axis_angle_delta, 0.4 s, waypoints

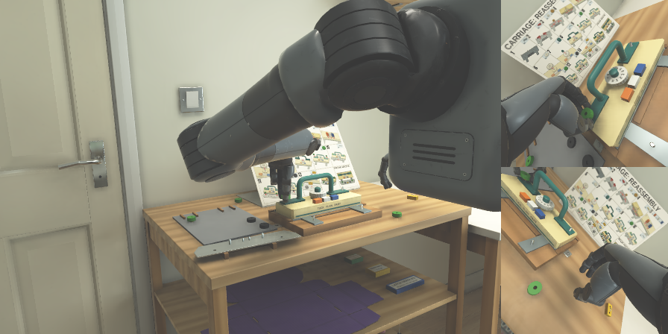R 541 -361 77, -1 -1 -100, 97 26 -1, 33, tips 17 22 124, 26 71 125, 6 72 125, -13 40 67. L 639 -32 80, 1 0 -100, -88 48 -1, 17, tips 15 -27 124, 25 -62 125, 6 -60 124, -14 -43 56. Base. Camera -252 546 356, 87 -46 -18, -47 -88 -4

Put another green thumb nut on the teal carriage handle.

right position: -5.2 5.5 -4.0; rotation: -0.01 -0.02 -1.00 11.5; thumb: 0.0 0.0 0.0; index: 0.0 0.1 0.0; middle: 0.0 0.0 0.0; ring: 0.0 0.0 -0.1
left position: 0.0 0.0 -0.2; rotation: 0.79 0.59 0.19 0.1; gripper: 0.3; thumb: 0.2 -1.2 -0.3; index: -0.1 0.8 -0.2; middle: 0.0 0.3 -0.1; ring: 0.0 0.0 0.0
base: 0.0 0.0 0.0
